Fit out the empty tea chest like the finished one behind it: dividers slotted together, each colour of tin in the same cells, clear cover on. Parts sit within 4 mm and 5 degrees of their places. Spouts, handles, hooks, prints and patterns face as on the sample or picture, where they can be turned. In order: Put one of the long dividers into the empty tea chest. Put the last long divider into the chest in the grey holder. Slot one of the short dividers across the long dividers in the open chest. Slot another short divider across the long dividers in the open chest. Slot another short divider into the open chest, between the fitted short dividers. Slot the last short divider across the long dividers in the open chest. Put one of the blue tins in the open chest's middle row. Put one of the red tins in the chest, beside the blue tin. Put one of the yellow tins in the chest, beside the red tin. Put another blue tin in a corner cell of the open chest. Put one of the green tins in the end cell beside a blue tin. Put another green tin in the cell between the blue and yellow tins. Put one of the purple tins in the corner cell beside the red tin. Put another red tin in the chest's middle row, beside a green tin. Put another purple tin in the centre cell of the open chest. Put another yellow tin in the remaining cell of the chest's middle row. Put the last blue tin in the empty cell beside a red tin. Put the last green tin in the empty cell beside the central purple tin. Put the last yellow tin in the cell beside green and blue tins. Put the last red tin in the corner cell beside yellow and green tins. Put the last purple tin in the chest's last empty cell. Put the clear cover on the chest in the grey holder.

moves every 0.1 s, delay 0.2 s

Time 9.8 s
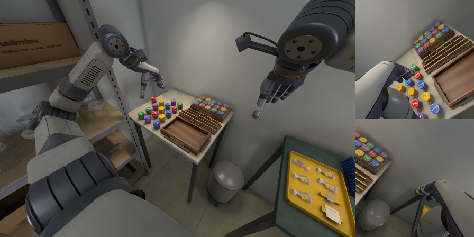C541 R564552329500600500564500577096t515488623i521606624m504606625r487607622l472604602e603517247 L472562372500600500436500423096t515512623i521394624m504394625r487393622l472396602e396564327

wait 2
Li501500500r500511501l500502501
Li502500500m501500500r500542494l502524507
Li502500500m502500500r502564467l506554496
Lr503551448l507561468
Lr502524456l505539455
Lr501504479l501511465
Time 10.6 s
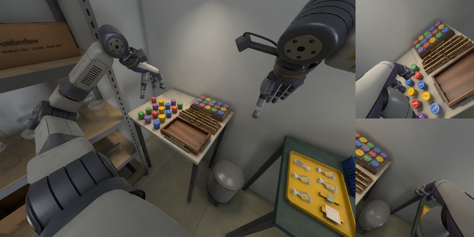C541 R564552329500600500564500577096t515488623i521606624m504606625r487607622l472604602e603517247 L472562372500600500436500423096t515512623i523395624m505394625r488450603l476437606e396564327

Ll500499483
Lr500500498
Lr500499496l501500497
L501501501r500499496
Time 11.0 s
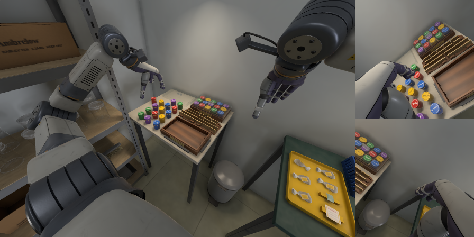C541 R564552329500600500564500577096t515488623i521606624m504606625r487607622l472604602e603517247 L472562372500600500436500423096t515512623i523394624m506394625r490461570l478461562e396564327

L502503503499499499500r500500498
L503505505499499498500r500500499
L504507507499499498500e504506503
L505509508499498497500e503508502
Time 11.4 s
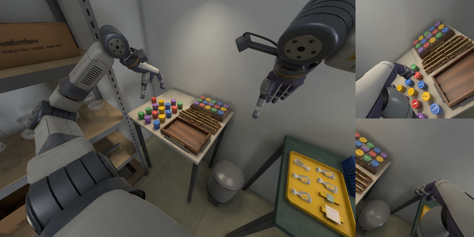C541 R564552329500600500564500577096t515488623i521606624m504606625r487607622l472604602e603517247 L472563373501600500436500423096t515512623i523394624m506394625r490460567l479461560e396564327

L507511510498498497500e504509503
L509513511498498496500e506509504
L512514513498498496500e508509506
L514517513497497496500e508510506
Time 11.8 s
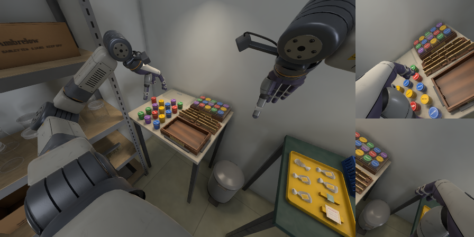C541 R564552329500600500564500577096t515488623i521606624m504606625r487607622l472604602e603517247 L475567376504600497438501422096t515512623i523394624m506394625r490460567l479461560e398567328

L517518514497497496500e509510507
L519519514498498496500e511510508
L522520515498498496500e512510509
L525521514498499496500e514510510
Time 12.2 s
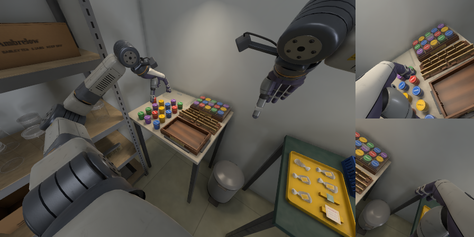C541 R564552329500600500564500577096t515488623i521606624m504606625r487607622l472604602e603517247 L481573381510599494441501419096t515512623i523394624m506394625r490460566l479461560e402571331

L528521513499499497500e514509510
L530521512500500497500e516507511
L532520512500500498500e517505512
L533520511500500498500e519504513
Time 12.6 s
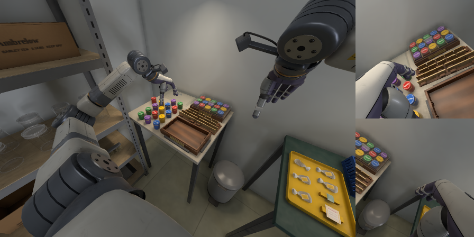C541 R564552329500600500564500577096t515488623i521606624m504606625r487607622l472604602e603517247 L491581387515599492442502418096t515512623i523394624m506394625r490460566l479461560e407574335

L534519510501501499500e519502513
L534518508502502500500e517499512
L533516507503502500500e517495512
L533515506503502500500e518494512
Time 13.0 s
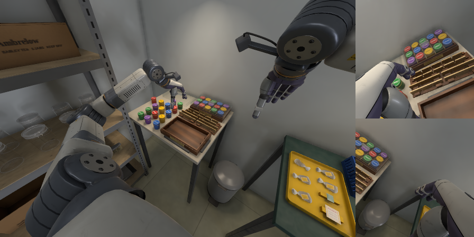C541 R564552329500600500564500577096t515488623i521606624m504606625r487607622l472604602e603517247 L504589391516598492441503419096t515512623i523394624m506394625r490460566l479461560e415575340

L531513506504502501500e519493512
L529511506504502502500e519491512
L526510506505502502500e516490510
L523509505505502502500e514489509
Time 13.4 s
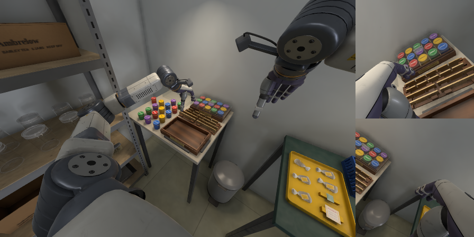C541 R564552329500600500564500577096t515488623i521606624m504606625r487607622l472604602e603517247 L517595393515599496439506421096t515512623i523394624m506394625r490460566l479461560e423573345

L520507504505502502500e513488508
L517505505505502502500e512490507
L514504505505501502500e511489506
L512504505505501502500e510491505
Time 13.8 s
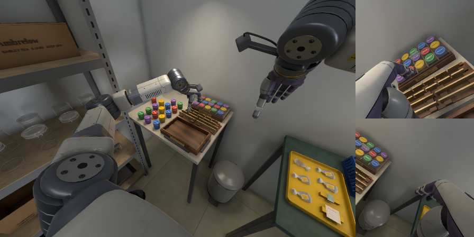C541 R564552329500600500564500577096t515488623i521606624m504606625r487607622l472604602e603517247 L526598396512599502436509423096t515512623i523394624m506394625r490460566l479461560e428568349

L509503504504501502500e508492504
L507502503503501502500e506494503
L505501503502501501500e504495502
Le502497501
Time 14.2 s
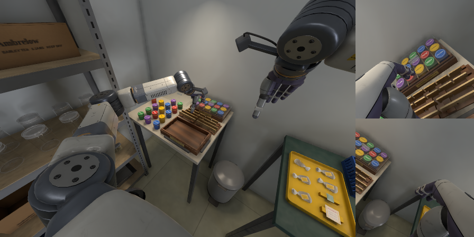C541 R564552329500600500564500577096t515488623i521606624m504606625r487607622l472604602e603517247 L530599398509599507435511425096t515512623i523394624m506394625r490460566l479461560e431565350

L501501501501500500500
L500500500
hold
hold
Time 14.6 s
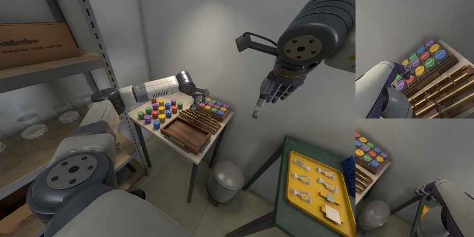C541 R564552329500600500564500577096t515488623i521606624m504606625r487607622l472604602e603517247 L531600399508599509434512426096t515512623i523394624m506394625r490460566l479461560e432564351

R511500491 L505512506t500494501i500510501m500507500
R522500483 L510525512t500488501i500515501m500512500
R528500478 L515538517t500487501i501514500m500512500
R525501481 L517542519t500487500i501511500m500512500
